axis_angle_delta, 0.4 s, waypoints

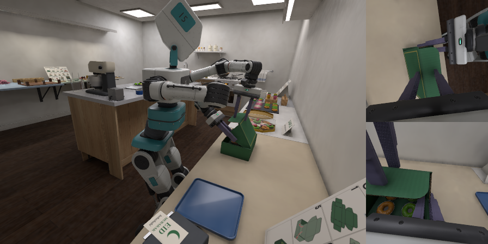R 452 -123 923, 76 -23 -60, -30 -95 -2, 13. L 472 -40 1018, -9 2 -100, -96 28 9, 46. Base. Camera 374 -955 1290, -22 91 -34, 97 25 4

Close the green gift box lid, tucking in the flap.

right position: -3.5 -1.2 0.2; rotation: 0.26 0.97 -0.01 14.1; gripper: 1.2
left position: 0.1 0.0 -0.2; rotation: -0.94 -0.02 0.33 0.1; gripper: 4.6
base: 0.0 0.0 0.0
